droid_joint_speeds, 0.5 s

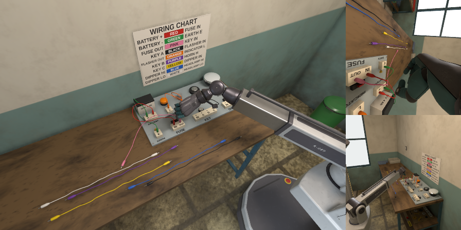R joints -38 102 187 41 -58 -112, 622 576 176, 64 43 -64, -56 83 0, 4, tips 17 31 104, 18 64 105, 6 36 87, -9 31 78, -18 33 70. Torso joints 479. Base. Camera 80 807 841, 61 -23 -76, -39 -92 -3

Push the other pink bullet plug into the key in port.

[0.00, 0.00, 0.001, 0.00, 0.00, 0.00, 0.96, 0.000, 0.000, 0.000, 0.000, 0.000, 0.000, 0.000, 0.000, 0.000, 0.000, 0.000, 0.000, 0.000, 0.000, 0.000, 0.000, -0.009, 0.112, 0.000]
